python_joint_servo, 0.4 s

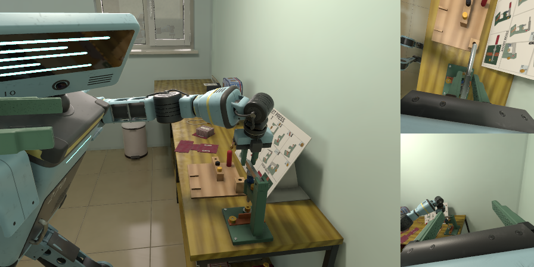R joints 29 78 77 130 -77 74 21, 332 -393 1317, 93 37 -7, 37 -93 2, 110. L joints 127 -3 -85 29 -103 108 129, 665 120 983, -4 26 -97, 99 16 1, 24. Torso joints 365. Base. Camera 512 -693 1431, -1 92 -40, 100 1 1
right.servo_j([0.501, 1.353, 1.352, 2.263, -1.344, 1.285, 0.360])
right.gripper.move(0.110)
left.servo_j([2.218, -0.056, -1.480, 0.502, -1.795, 1.883, 2.243])
left.gripper.move(0.024)
torso.move(0.365)
base.move(0.000, 0.000, 0.000)

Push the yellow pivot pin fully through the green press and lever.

right.servo_j([0.501, 1.354, 1.351, 2.263, -1.344, 1.284, 0.361])
left.servo_j([2.260, 0.053, -1.484, 0.653, -1.794, 1.920, 2.162])
left.gripper.move(0.037)
base.move(0.000, 0.000, -0.001)
